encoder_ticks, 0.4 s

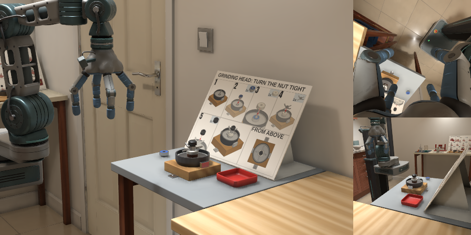R joints 77 -18 -15 105 -18 90 -121, 242 -364 229, 0 0 -100, 18 98 0, 125, tips 0 -71 158, 73 0 158, 0 73 158, -73 0 158. Torso joints 512. Base. Camera -354 -1645 523, 53 82 -22, 84 -54 0
2926,1849,1876,3248,1838,3071,676,125,0,-71,158,73,0,158,0,73,158,-73,0,158,512,0,0,2048

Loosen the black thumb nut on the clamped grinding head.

2789,1866,2009,3108,1969,3076,794,92,0,-52,158,56,0,158,0,56,158,-56,0,158,512,0,0,2048
